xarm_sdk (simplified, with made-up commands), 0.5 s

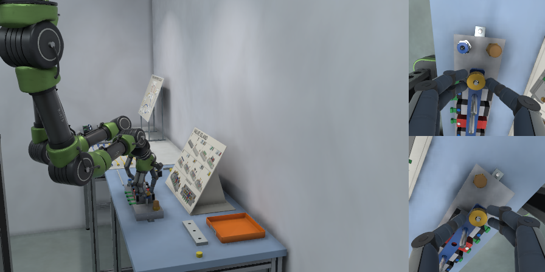R 430 189 890, 0 0 -100, -77 -64 0, 34, tips 0 -26 145, 12 24 146, -12 25 146. L 430 407 890, -1 -1 -100, 100 0 -1, 28, tips 0 23 144, 12 -23 146, -12 -23 146. Base. Camera 168 -1431 1453, 29 94 -21, 96 -29 0
right.set_servo_cartesian([430.4, 188.5, 889.8, 180.0, 0.1, -50.0])
right.set_gripper_position(228)
right.move_thumb(0.0, -26.2, 144.8)
right.move_index(11.5, 24.4, 146.3)
right.move_middle(-11.5, 24.9, 146.4)
left.set_servo_cartesian([429.5, 406.9, 889.5, -179.3, 0.4, 90.3])
left.set_gripper_position(192)
left.move_thumb(0.0, 22.7, 144.2)
left.move_index(11.5, -23.0, 146.2)
left.move_middle(-11.5, -22.8, 146.0)
base.move(0.0, 0.0, 0.0)

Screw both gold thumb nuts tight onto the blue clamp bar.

right.set_servo_cartesian([430.7, 188.6, 889.7, 180.0, 0.1, -50.0])
right.set_gripper_position(227)
right.move_thumb(0.0, -26.3, 144.8)
right.move_index(11.5, 24.4, 146.2)
right.move_middle(-11.5, 24.2, 146.3)
left.set_servo_cartesian([431.0, 407.8, 889.6, -179.9, 0.1, 110.2])
left.set_gripper_position(222)
left.move_thumb(0.0, 24.9, 145.0)
left.move_index(11.5, -24.3, 146.1)
left.move_middle(-11.5, -24.5, 147.0)
